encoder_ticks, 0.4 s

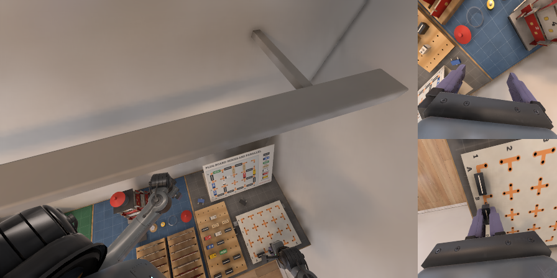R joints -15 18 -3 85 -40 -63 85, 294 -305 57, 0 0 -100, 64 77 0, 15. L joints -30 0 -3 118 42 -88 -40, 240 280 188, 0 0 -100, 0 100 0, 94. Torso joints 786. Base. Camera 216 35 1020, 42 26 -87, 54 -84 0
1882,2257,2012,3014,1593,1333,3013,15,1708,2049,2014,3394,2531,1045,1596,94,786,0,0,2048

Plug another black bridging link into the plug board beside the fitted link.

1887,2261,2000,2998,1609,1344,3005,0,1708,2049,2014,3395,2531,1045,1596,94,786,0,0,2048
